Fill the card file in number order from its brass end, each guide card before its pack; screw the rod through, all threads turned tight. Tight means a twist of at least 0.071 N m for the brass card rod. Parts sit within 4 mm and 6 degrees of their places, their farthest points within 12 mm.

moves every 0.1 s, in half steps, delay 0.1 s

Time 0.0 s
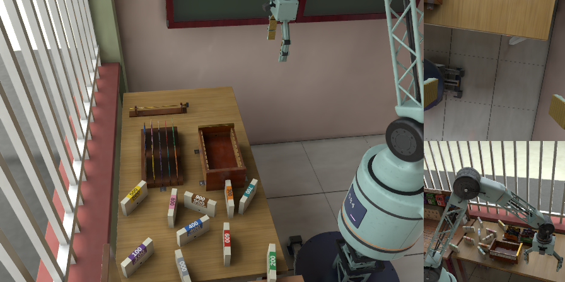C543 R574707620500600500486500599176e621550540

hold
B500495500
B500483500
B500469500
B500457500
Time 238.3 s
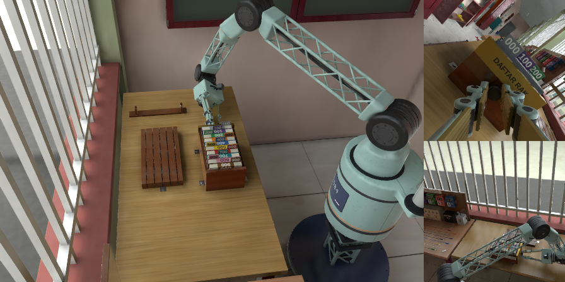C543 R508771561514518403426437477022e544656601

R500498503500500500510
hold
hold
hold
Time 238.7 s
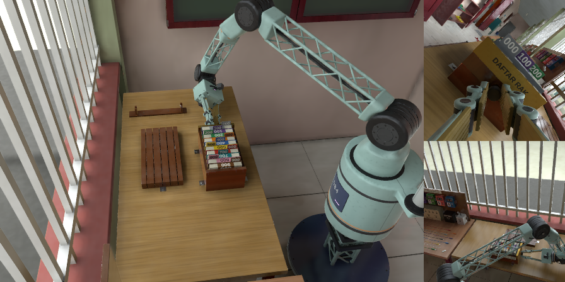C543 R508771562514518403425437477027e544656601

hold
R501500499497496521500
R500500500491490554500
R500500500490486574500
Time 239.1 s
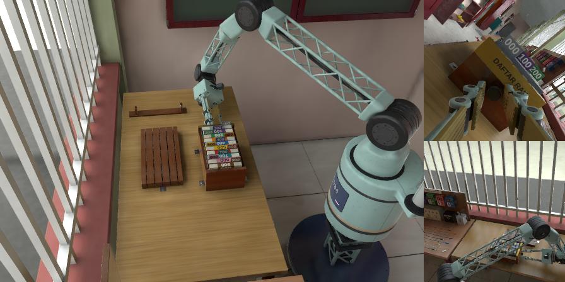C543 R508770562514518403430432477033e544656601

R500500500488486578500
R500500500488486578500
R500500503488486578500
R501500501488484578500
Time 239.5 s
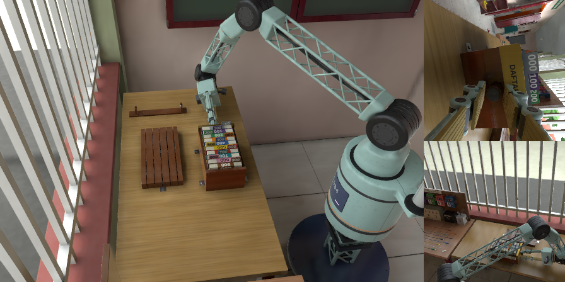C543 R508771562514518403482404479033e544656601

R500500500488484578500
R499500499488486578500
R500500500490486577500
R501500501490486577500
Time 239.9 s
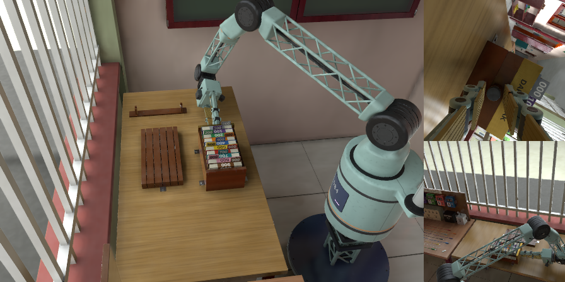C543 R508770562514518403542410489032e544656601

R500500500488486578500
R499500501488484578500
R499500501490484577500
R500500500490486577500
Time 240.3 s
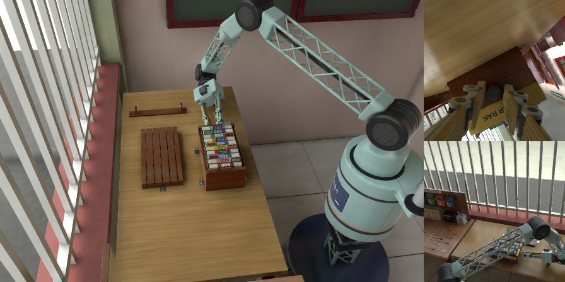C543 R508771562514518403586449503033e544656601

R500500500488486578500
R500500500488484578500
R500500500488484578500
R500500500488486576500
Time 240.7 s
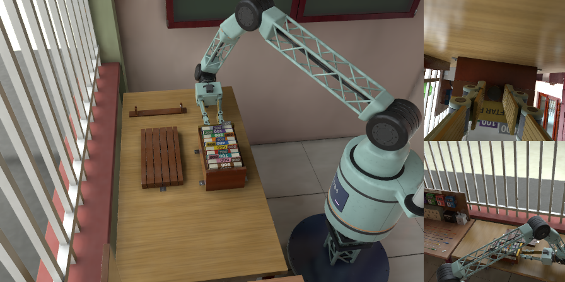C543 R508771562514518403599507515033e544656601

R500500500488486576500
R500500500488486578500
R500500500488486578500
R500500500490486577500
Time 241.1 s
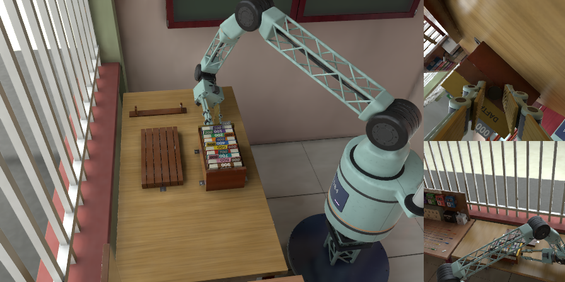C543 R508771562514518403575562522032e544656601

R500500500490484577500
R500498500488484578500
R500500500488486578500
R500500500488486578500
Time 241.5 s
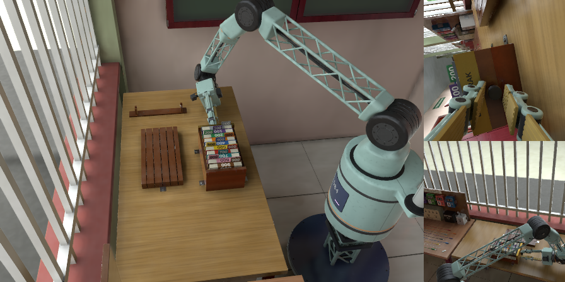C543 R508770562514518403524595521033e544656601

R500500500490486577500
R500500500490486577500
R500500500488486578500
R500500500488484578500
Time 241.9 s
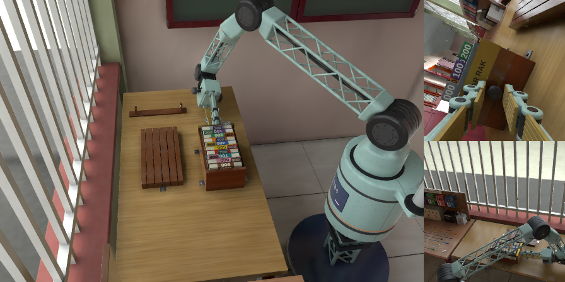C543 R508770562514518403457590511033e544656601

R500500500492488557500
R500500500496496526500
hold
hold
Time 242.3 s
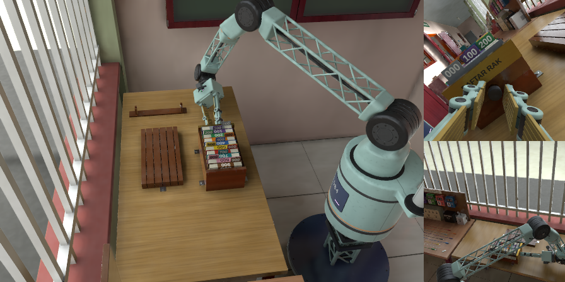C543 R508770562514518403429570503032e544656601

R500500500501500499487
hold
hold
hold
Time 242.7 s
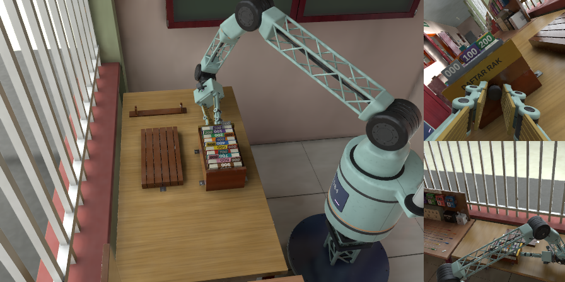C543 R508771562514518403429570503024e544656601

hold
R500500500503504479500
R500500500507510447500
R500500500511514429500
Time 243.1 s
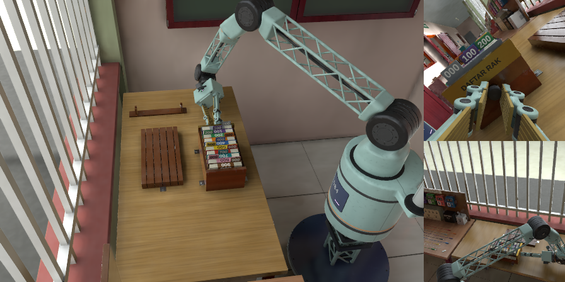C543 R508771562514518403434575504023e544656601

R500500500513516423500
R500500500513516423500
R501500499513514423500
R501500499513514423500
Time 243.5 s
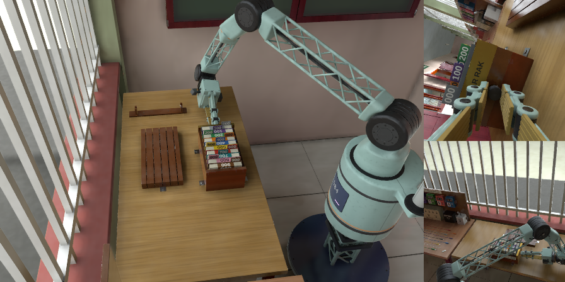C543 R508771562514517403486598515023e544657602

R501500499514514421500
R501500499512514422500
R501500499512514422500
R501500499512514422500
